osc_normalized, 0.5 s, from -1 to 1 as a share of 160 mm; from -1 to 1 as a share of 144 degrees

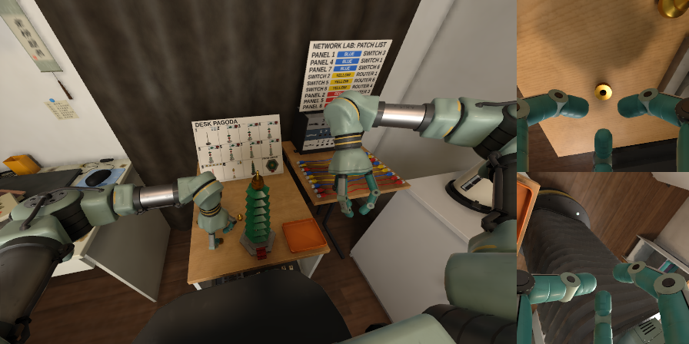R 307 -315 261, -59 1 -80, -80 3 59, 22, tips 0 -16 133, 18 10 147, -18 11 146. L 441 38 49, 0 0 -100, 25 -97 0, 32, tips 0 24 132, 20 -12 132, -21 -11 132. Base. Camera 108 -22 612, 73 -18 -66, -24 -97 0

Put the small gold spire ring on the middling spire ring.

[0.000, 0.000, 0.000, 0.000, 0.000, 0.000, 0.69, 0.000, 0.000, 0.000, 0.000, 0.000, 0.000, 0.000, 0.000, 0.000, 0.007, -0.002, -0.194, 0.000, 0.000, 0.000, 0.56, 0.000, 0.000, 0.000, 0.000, 0.000, 0.000, 0.000, 0.000, 0.000, 0.000, 0.000, 0.000]
